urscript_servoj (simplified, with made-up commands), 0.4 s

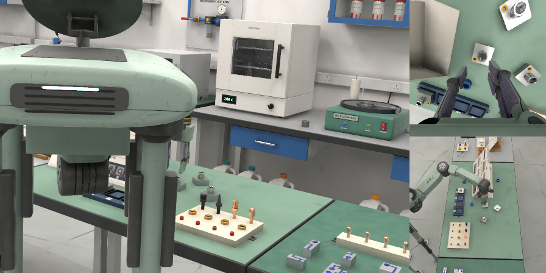R joints -11 106 88 87 76 97 -54, 694 -286 89, 3 9 -100, -38 -92 -9, 44. Torso joints 608. Base. Camera -1010 -48 584, 96 -19 -22, -18 -98 7
servoj([-0.2000, 1.8549, 1.5385, 1.5251, 1.3349, 1.6942, -0.9373])
rq_move(162)
set_torso([0.608])
set_base([0.000, 0.000, 0.0000])

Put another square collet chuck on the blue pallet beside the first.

servoj([-0.1531, 1.8301, 1.5711, 1.4549, 1.3694, 1.6697, -0.9153])
